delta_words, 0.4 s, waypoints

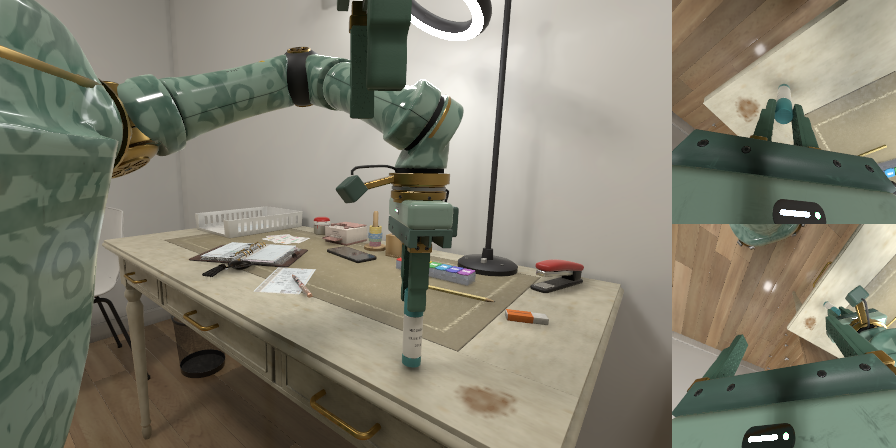R 25 -53 259, 0 100 0, -3 0 100, 110. L 96 159 408, -1 100 -1, -4 1 100, 23. Camera 254, 0 17 99, 100 -1 0

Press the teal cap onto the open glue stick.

R right 0 L down 6 away 1 tipaway 0 close 13
